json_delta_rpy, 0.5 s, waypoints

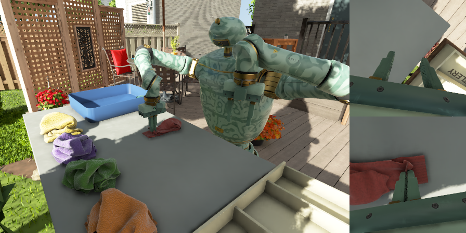R 543 -73 827, 0 -1 -100, 100 0 0, 3. L 444 288 972, 0 0 -100, -35 94 0, 50. Base. Camera 975 620 1232, -58 -72 -39, -78 62 1

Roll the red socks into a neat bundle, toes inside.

{"right": {"position": {"x": 17.7, "y": 1.0, "z": -3.3}, "rotation": {"roll": 0.2, "pitch": 0.6, "yaw": -0.1}, "grip": 0.16}, "left": {"position": {"x": 0.2, "y": 0.2, "z": -0.2}}, "base": {"forward": 0.0, "left": -0.5, "turn_left": 0.0}}
